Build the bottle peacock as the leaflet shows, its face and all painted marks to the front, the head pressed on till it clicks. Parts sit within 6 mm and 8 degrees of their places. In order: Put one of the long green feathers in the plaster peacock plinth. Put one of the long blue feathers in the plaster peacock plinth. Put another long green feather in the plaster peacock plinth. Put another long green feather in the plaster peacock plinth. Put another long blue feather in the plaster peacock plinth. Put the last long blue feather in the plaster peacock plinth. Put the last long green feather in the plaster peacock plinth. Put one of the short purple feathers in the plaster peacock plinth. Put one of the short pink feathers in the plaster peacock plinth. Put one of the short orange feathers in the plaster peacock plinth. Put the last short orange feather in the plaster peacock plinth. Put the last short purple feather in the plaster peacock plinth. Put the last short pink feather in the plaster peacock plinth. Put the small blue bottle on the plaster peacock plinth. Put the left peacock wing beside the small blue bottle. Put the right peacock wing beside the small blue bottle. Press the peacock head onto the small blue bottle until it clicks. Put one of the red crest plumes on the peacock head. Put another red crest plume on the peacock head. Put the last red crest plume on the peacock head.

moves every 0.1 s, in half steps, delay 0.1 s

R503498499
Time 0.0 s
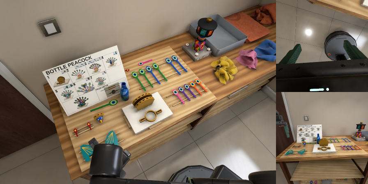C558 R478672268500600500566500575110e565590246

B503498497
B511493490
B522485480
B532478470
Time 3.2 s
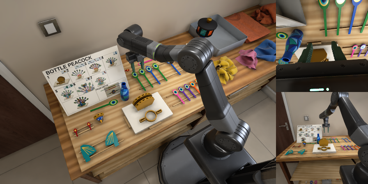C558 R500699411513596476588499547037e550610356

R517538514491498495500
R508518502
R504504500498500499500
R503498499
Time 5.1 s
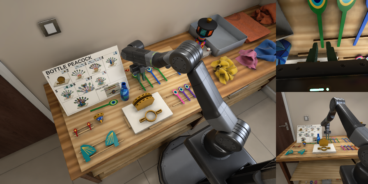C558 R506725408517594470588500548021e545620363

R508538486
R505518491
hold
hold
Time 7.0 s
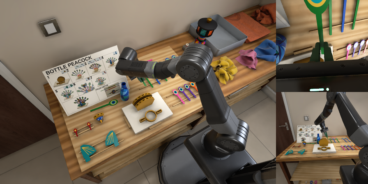C558 R506707399536593512582463543009e546607344

R471440454559482485500
R467450452558478487500
R465462448556474490500
R462474445555470492500
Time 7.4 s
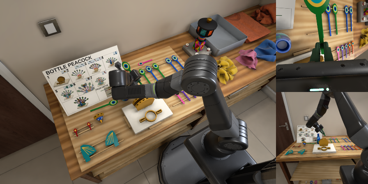C558 R499695388540573555571437531009e546602327

R461488442552464493500
R463500438549460495500
R464514437544456495500
R468526434541452493500
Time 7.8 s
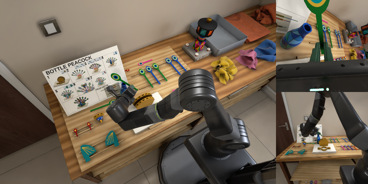C558 R490693375522543588560423522009e542604314

R473542434534450492500
R479552440527452492500
R490548456517462494500
R500538475509474496500
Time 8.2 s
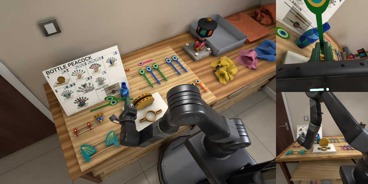C558 R484703360489519598547415522009e534611305

R503520490504486497500
R501506498
hold
hold
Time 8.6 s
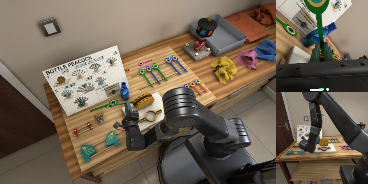C558 R484707358481517597544413524009e531614305

hold
hold
R503498502
R503498504
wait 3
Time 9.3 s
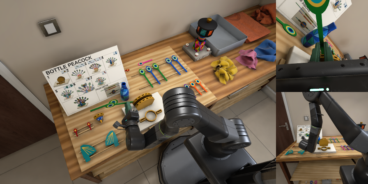C558 R484707359481517597544413524009e531614305

R504502500
R510506503501502498500
R514510508
R517510510
R520510509
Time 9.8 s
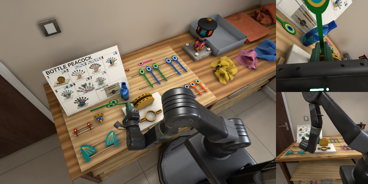C558 R485708359482517597543413523009e530615305

R520510509
R516508509
R512506507
hold
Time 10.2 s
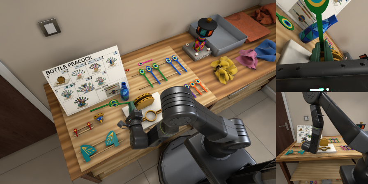C558 R489711361482517597543413523009e529615307

hold
R503500502500500500514
hold
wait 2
R502498501
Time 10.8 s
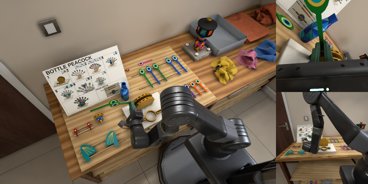C558 R490711362482517597543413523017e529616307

hold
R502498497
R506494481
R512484463499500497500
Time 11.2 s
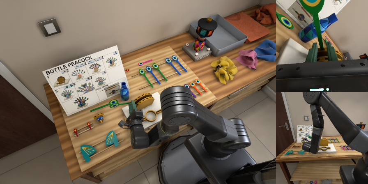C558 R490711361482517597543413523023e529616307

R527456460499504490500
R540430474495514484500
R549420516488532484500
R549426560481550485509
